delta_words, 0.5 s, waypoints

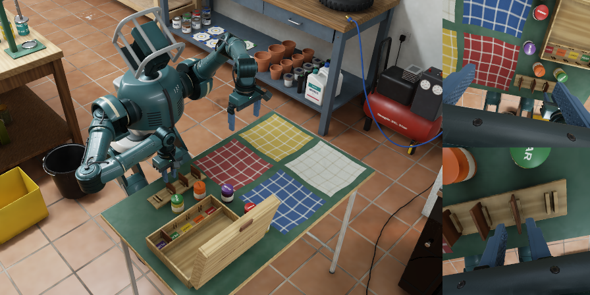R -206 1240 1265, 0 100 1, -73 1 -68, 28. L 78 952 1255, 0 100 0, -73 0 -68, 110. Base. Camera 1333, 0 65 76, 100 0 0

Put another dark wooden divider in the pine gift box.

R down 17 tipaway 0 L right 0 B500500500
